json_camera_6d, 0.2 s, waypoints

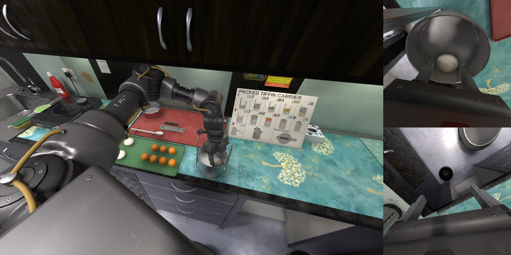R 606 317 156, 0 72 69, -84 -38 39, 110. L 123 151 655, 16 84 51, 80 -42 43, 60. Base. Head 33 44. Camera 663, 0 -72 -69
{"right": {"position": [0.606, 0.317, 0.156], "rotation": [-0.540, 0.585, -0.606, -0.842, -0.375, 0.388], "gripper": 0.110}, "left": {"position": [0.123, 0.151, 0.655], "rotation": [-0.578, -0.340, 0.742, 0.800, -0.416, 0.432], "gripper": 0.060}, "base": [0.000, 0.000, 0.000], "head": [0.570, 0.768]}

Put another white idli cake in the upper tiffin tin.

{"right": {"position": [0.605, 0.317, 0.155], "rotation": [-0.540, 0.585, -0.605, -0.842, -0.375, 0.388], "gripper": 0.110}, "left": {"position": [0.117, 0.121, 0.626], "rotation": [-0.578, -0.340, 0.742, 0.800, -0.416, 0.432], "gripper": 0.060}, "base": [0.000, 0.000, 0.000], "head": [0.570, 0.768]}
